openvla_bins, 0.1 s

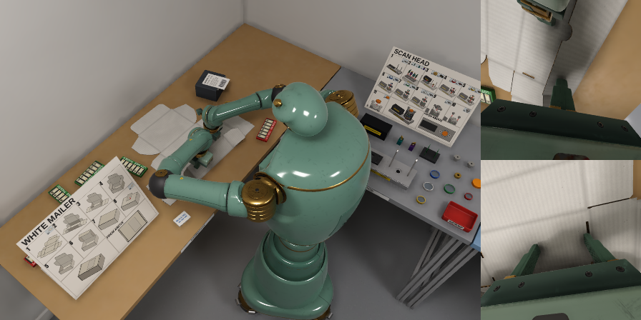R -143 -79 1825, -17 47 86, 62 -63 47, 86. L -181 22 1715, -15 48 86, 85 52 -14, 0. Base. Camera 2301, 0 -59 -81

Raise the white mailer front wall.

128 128 128 128 128 128 199 128 126 121 129 123 115 0 128 128 128
